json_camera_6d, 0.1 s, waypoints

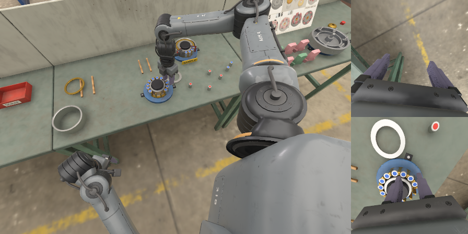R -38 -202 811, 0 44 90, 76 59 -28, 36. L -279 232 610, 0 44 90, -29 86 -42, 94. Base. Head -73 64. Camera 736, 0 -44 -90
{"right": {"position": [-0.038, -0.202, 0.811], "rotation": [0.654, -0.680, 0.332, 0.757, 0.589, -0.284], "gripper": 0.036}, "left": {"position": [-0.279, 0.232, 0.610], "rotation": [0.958, 0.256, -0.125, -0.285, 0.862, -0.418], "gripper": 0.094}, "base": [0.000, 0.000, 0.000], "head": [-1.281, 1.118]}

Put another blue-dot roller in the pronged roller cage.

{"right": {"position": [0.035, -0.229, 0.824], "rotation": [0.636, -0.693, 0.339, 0.772, 0.573, -0.276], "gripper": 0.036}, "left": {"position": [-0.279, 0.232, 0.610], "rotation": [0.958, 0.257, -0.125, -0.285, 0.862, -0.419], "gripper": 0.094}, "base": [0.000, 0.000, 0.001], "head": [-1.278, 1.118]}
